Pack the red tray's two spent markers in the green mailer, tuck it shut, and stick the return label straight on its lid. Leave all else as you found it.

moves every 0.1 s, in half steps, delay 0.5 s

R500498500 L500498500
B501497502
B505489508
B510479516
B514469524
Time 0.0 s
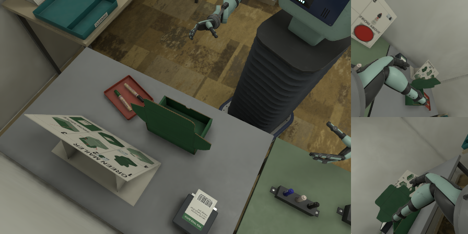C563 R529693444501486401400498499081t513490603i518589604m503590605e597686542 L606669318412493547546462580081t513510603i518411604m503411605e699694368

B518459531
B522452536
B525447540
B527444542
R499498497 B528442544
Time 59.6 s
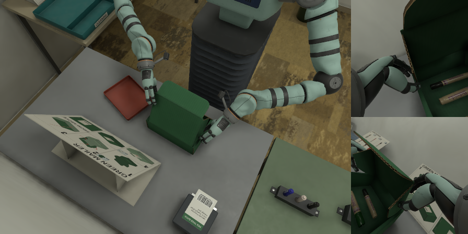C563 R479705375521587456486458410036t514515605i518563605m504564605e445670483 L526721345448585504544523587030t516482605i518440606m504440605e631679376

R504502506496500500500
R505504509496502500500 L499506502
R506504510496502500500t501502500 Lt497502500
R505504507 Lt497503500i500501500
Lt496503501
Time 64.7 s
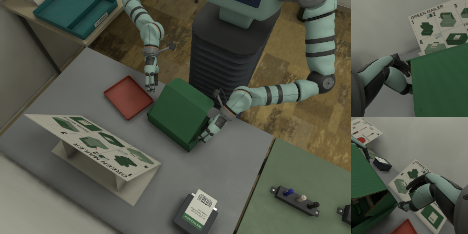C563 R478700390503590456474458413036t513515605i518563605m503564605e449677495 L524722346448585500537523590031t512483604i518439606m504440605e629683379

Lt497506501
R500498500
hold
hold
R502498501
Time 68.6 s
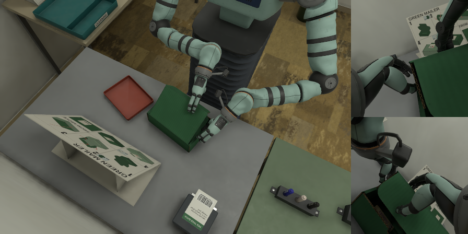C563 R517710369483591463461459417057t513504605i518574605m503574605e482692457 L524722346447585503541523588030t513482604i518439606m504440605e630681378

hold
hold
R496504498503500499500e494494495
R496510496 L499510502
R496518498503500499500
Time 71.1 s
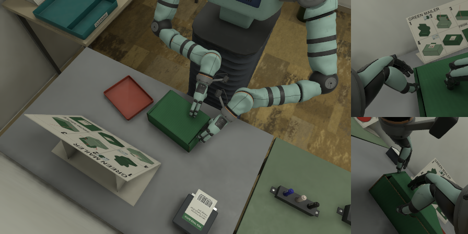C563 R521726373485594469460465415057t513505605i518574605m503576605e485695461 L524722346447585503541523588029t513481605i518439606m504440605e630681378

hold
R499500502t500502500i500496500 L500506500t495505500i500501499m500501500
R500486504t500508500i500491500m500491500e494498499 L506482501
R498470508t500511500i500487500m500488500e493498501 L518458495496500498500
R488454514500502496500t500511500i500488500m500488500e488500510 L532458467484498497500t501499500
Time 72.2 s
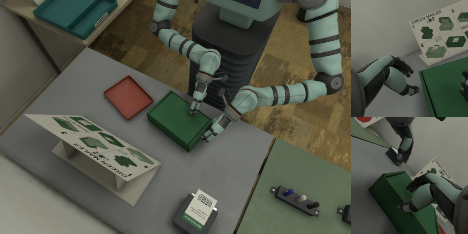C563 R520721375488594469459467415034t513515605i517560605m503563605e482696463 L529716340449586495540529587032t509485604i518440605m504441605e635677376

R421480515499514475500t500503500i500498500m500499500e455482536 L493522428462492495500
R423482516500512478500t501510497i500494498m500497499e459480533 L477528433461492494500
R429482514499512479500t499496501i500504501m500502500e463478531 L466532438463490493500
R446486511500510482500 L466530452470492494500
R462490508499506488500m500502501 L471524468476494495500
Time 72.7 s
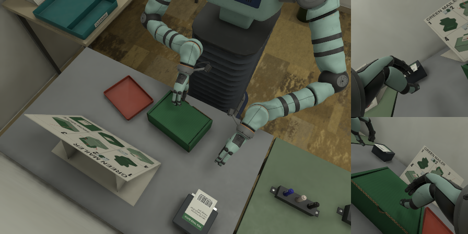C563 R501714379505595469444477421018t513523604i517554605m503555605e469692474 L539717315456582464537553576028t512481604i518440605m504441605e633680378

R482494505500502496500 L483514485
R496496503 L494502499
hold
hold
hold
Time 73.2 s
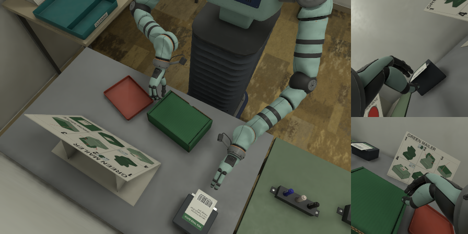C563 R483710382520592467432489427014t513527604i518553605m503554605e460688482 L533725297464569437537573558028t513481604i518440605m504441605e610688382

hold
L490496488t500495500i500503500m500505500
L483496476
L480496472i500503500m500505500
L482496473t500496500i500503500m500505500
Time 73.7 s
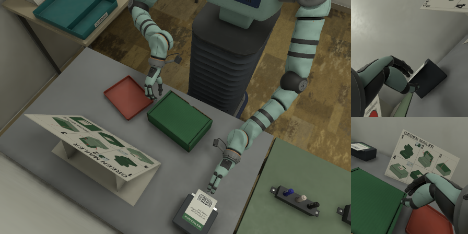C563 R481710382521592467432490427016t513525604i518554605m503555605e460687482 L531726295465567434536574556028t513481604i518440605m504441605e608688382

L486496480t500496500i500503500m500505500
L493494488i500503500m500505500
L497494496t500496500i500503500m500505500
Lt500496500i500504500m500505500
Lt500496500m500501500
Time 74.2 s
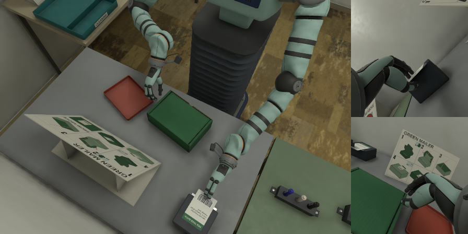C563 R481710382521592467432490427016t513525604i518554605m503555605e460687482 L527726289464567434536574556019t513476604i518444605m504446605e599683378

Lt500496500i500504500
Lt499500500i500504500m500500499
Lt500501500i500504500
L501492503i500504500
L503484504t500495498i500501499m500503499
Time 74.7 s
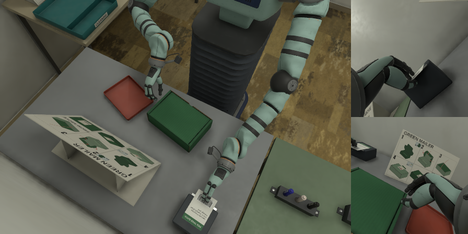C563 R481710382521592467432489427016t513525604i518554605m503555605e460687482 L526726287465567434536574556009t513471605i518449605m503451606e595680376

L503468504t501490497i499503498
L504454506t501490497i499503498m500503498
L507446508t501492498m500502499
L508444511t500494498i500504499m500502499
L508452511i500503499
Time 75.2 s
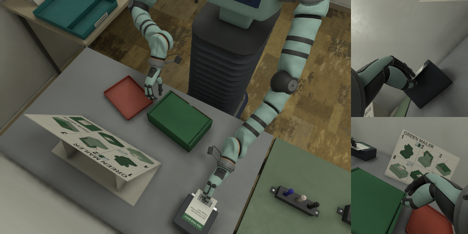C563 R481710382521592467432490427016t513525604i518554605m503555605e460687482 L526725287465567435536574556006t513471605i518453605m503451605e596681377

L506464510t500495498i500504499m500502500
Lt500505502i500498501m500500501
L501492503t500502502i500501501m500502501
Lm500503501
Lt500499501i500503500
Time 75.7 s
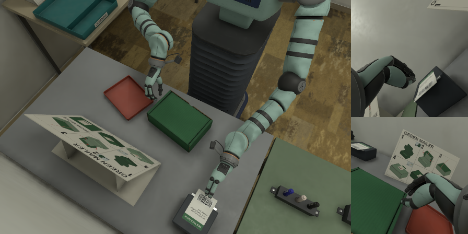C563 R481710382521592467432490427016t513525604i518554605m503555605e460687482 L527713289465567435536574556000t513462602i517455604m503455604e605685378

Li500504500m500501500
Lt501492497i500505498m500502498
Lt502484493i499510495m500505497
Lt501488495i499508496m500504498
L502498505t501493497i500505498m500502499
L507502512t501502500i501498500m500495501
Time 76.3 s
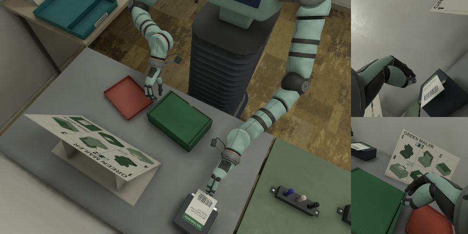C563 R481710382521592467432490427016t513525604i518554605m503555605e460687482 L527711290465567435536574556000t513465604i517455605m503457605e607685378

L514506520t501514501i501488501m500487501
L520512528t500519501i501484501m499483501
L520522528i500487501m501486501
L515536519498500499500t500510500i500493500m501492500
L506542510m501497500
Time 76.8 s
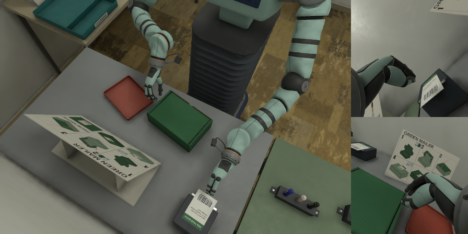C563 R481710382521592467432490427016t513525604i518554605m503555605e460687482 L528712291465567435536574556000t512463603i518456605m503458604e608685379

L497538501
L496532496
L496522496
L499512497
hold
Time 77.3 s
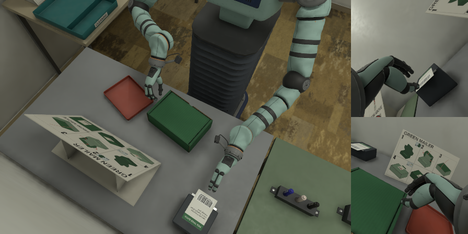C563 R481710382521592467432489427016t513525604i518554605m503555605e460687482 L532720296465567434537574556028t512481604i518440606m504441605e610690384

hold
hold
hold
L492498489t500496500i499506500m500505500
L483498476t500495500
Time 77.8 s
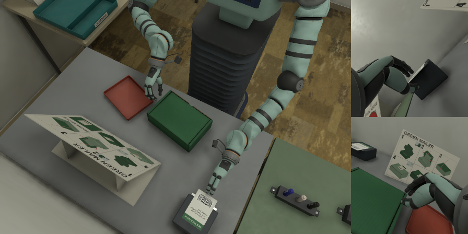C563 R481710382521592467432490427016t513525604i518554605m503555605e460687482 L531726294465566434537575556029t512481604i518440606m504440605e605689383

L480496472i500506500m500505500
L483496476t500496501i500507500m500505500
L490496484t500497500i500506500m500505500
L495494493t500496500i500507500m500505500
Lt500495500i500504500m500506500
L502496501t500495500i500501500m500505500
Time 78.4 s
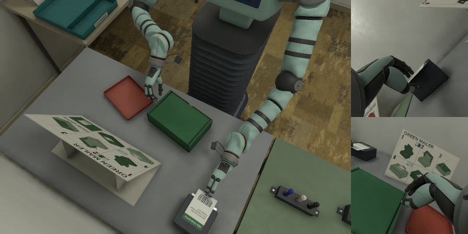C563 R481710382521592467432489427016t513525604i518554605m503555605e460687482 L528726291465566434537575556021t513478604i517445606m504444605e599685379

Lt500495500m500506500
Lt500494499i500499499m500501499
Li500505498m500503498
Lt501491497i500507498m500504498
hold
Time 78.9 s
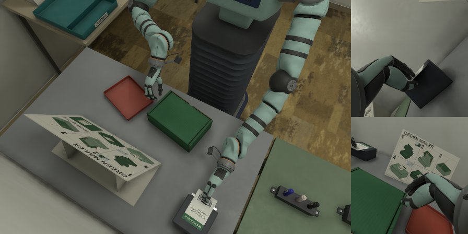C563 R481710382521592467432489427016t513525604i518554605m503555605e460687482 L526726287465566434537575556008t513473605i518452606m504452606e594681377

hold
L502496501t501494498
L500494500i499506498
L499492497t501494498i499507498m500504498
L497488496t501493498m500504498
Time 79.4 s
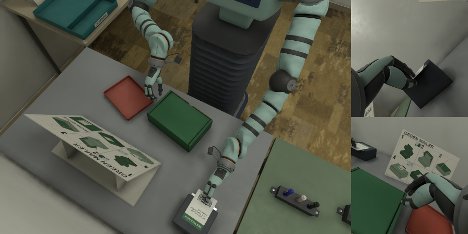C563 R481710382521592467432489427016t513525604i518554605m503555605e460687482 L526726287465566434537575555005t513470605i518453605m504452606e594681377

L498482495t501491497i500507497
L498478495t501491497
L497474496t501491497i499507497m500502499
L500468500m500503499
L504462506t501491497i499508497
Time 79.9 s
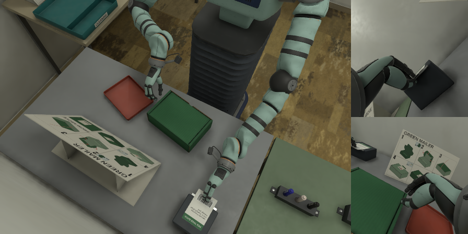C563 R481710382521592467432489427016t513525604i518554605m503555605e460687482 L526725287465566434537575556000t513468603i518456605m503455605e594681377

L508456511t501490496i499509496m501504498
L510456516t501489496i500510496m501505498
L510462516t501488495i499510495m501505497
L506476510t502487495i499511495m500506497
Lt502485494
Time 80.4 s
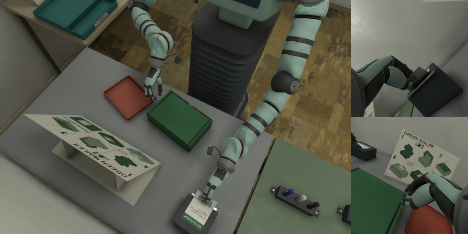C563 R481710382521592467432490427016t513525604i518554605m503555605e460687482 L525719285465567434537574556000t513466603i517457605m503456604e598683378

L501496503t502484494i500512495m500506497
Lt503483493i501513494
L503494508t503482492i502515493m500506497
L513488529497502501500t503481491i501516492m500507496
L524484552496504504500
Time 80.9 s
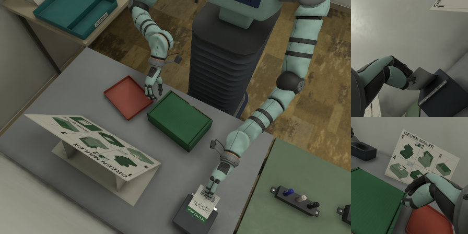C563 R481710382521592467432489427016t513525604i518554605m503555605e460687482 L526711288465567434537574556000t512466603i516458604m504457604e603685379

L533480574493504505500t502479490m501508496
L538476590490504506500i499517491m501508495e574534550
L539474597489504508500t503478489e573530556
L536474598489506508500
L527476598489506508500
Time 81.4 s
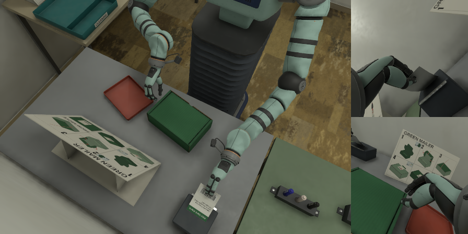C563 R481710382521592467432490427016t513525604i518554605m503555605e460687482 L528710292464566434537575555000t513465603i517458605m503457604e610689382

L513478600489506508500
L493484601489504508500e513526569
L471488599489504508500
L452494592490504506500
L440498586492504507500
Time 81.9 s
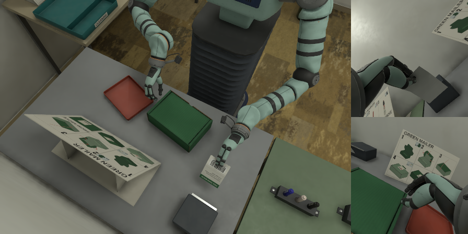C563 R481710382521592467432490427016t513525604i518554605m503555605e460687482 L538704317457558430534581547000t513465603i517458605m503457604e629697399

L434498584492504507500e457516537
L433500581493504505500
L433500581493506505500e460508514
L435500582493506505500t502479490m501509495e461504503
L437506578493504505500e455502509
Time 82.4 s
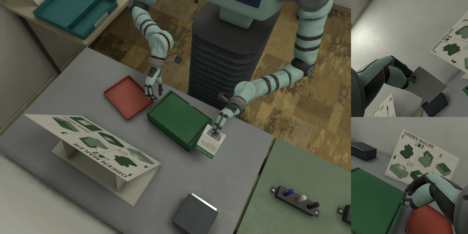C563 R481710382521592467432490427016t513525604i518554605m503555605e460687482 L531701343451549427530587538000t513465603i517458605m503457604e625704416

L441510571493504505500e453502515
L462522550
R503498499 L483536525499502502500
R508502493 L500542513
R512508484 L510540512
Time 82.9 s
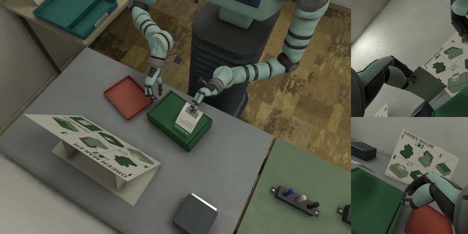C563 R481710382521592467432490427016t513525604i518554605m503555605e460687482 L512701366446541426527591531000t513465603i517458605m504457604e613706421

R516512477 L514538512
R519514471 L513536513
R519516469 L512532512
R519516471 L509528509
R513510478 L508522506
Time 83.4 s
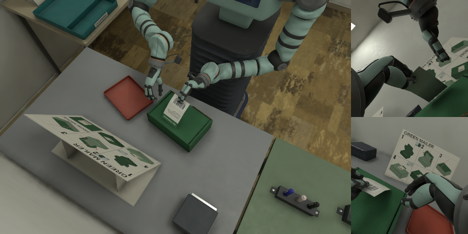C563 R482711381521592467432490427016t513525604i518554605m503554605e461688480 L505710376444537426525593528000t513465603i517458605m504457604e609706423

R509504487 L506514505
R507502495 L503508504
hold
hold
hold
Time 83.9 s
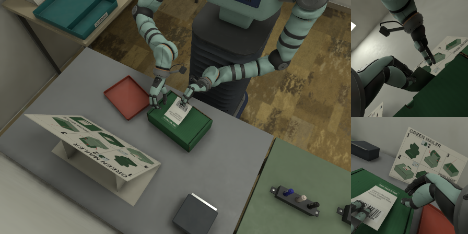C563 R486716373521592467432490427016t513525604i518554605m503554605e465690473 L507720378444537426525593528000t513465603i517458605m504457604e610706424

Lm500510494
R503498499 Lt501484493i499513493m500508495
R521506488 Lt500495498i500505498m500503499
R540514477 L502498501t500501500i500499500m500499500
R542518474e525504468 Lt500501500i500498500m500498500
R532518476 Lt500502500i500498500m500498500
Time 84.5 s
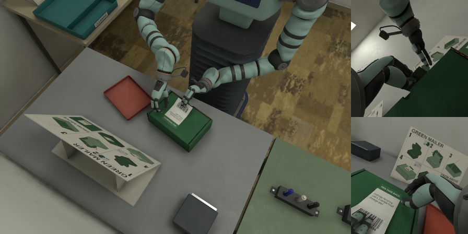C563 R487717372521592467432490427016t513525604i518554605m503554605e466690472 L508722379444537426525593528000t513465603i517458605m504457604e609706424

R520516486 Lt500502500i500498500m500497500
R512512495 L501496503t500506500i500493500m500494500
R504508500503498499500 L501494503t500509500i500492500m500492500
R502508501504498497500 L502492501t500510501i500492501m500493501
R502510501499500502500 L502492501t500508501
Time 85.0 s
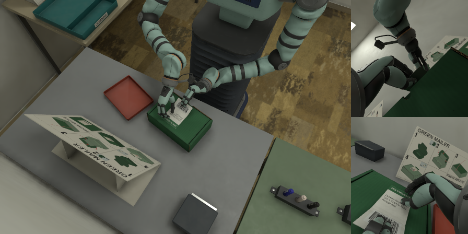C563 R495722366521592467432490428016t513525604i517554605m503554605e472691466 L508722379444538426525593528000t513467603i517456605m504456604e609706424

R501510503493504505500t500498501 L502492501t500507501
L502492501
L502492501t500503500
Lt500501500m499500500
L502496501t500499500
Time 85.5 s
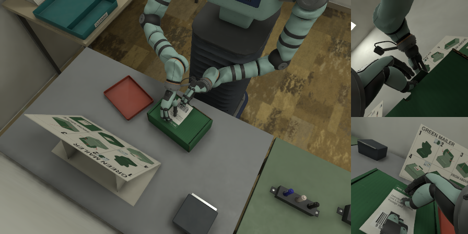C563 R496723365521592467432490427016t513525604i518554605m504554605e473691465 L508721379444537426525593528017t513476604i517447606m504447605e610706424

Rt499497501 Lt500497500
hold
Rt499496501 Lt500496499
Lt500496499
hold
